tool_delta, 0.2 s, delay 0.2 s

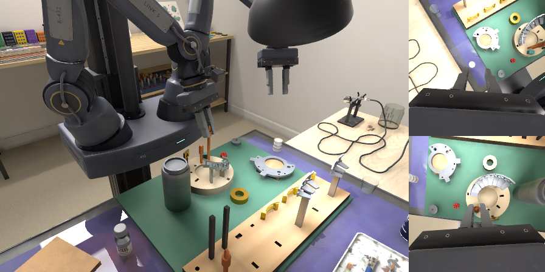R 11 354 625, 27 94 -21, -61 0 -79, 13. L 223 289 762, 4 90 -42, -100 0 -9, 35. Base. Camera 488, 0 51 86, 100 0 0

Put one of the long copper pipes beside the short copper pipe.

R499500501500500500515 L500500500 B500500500
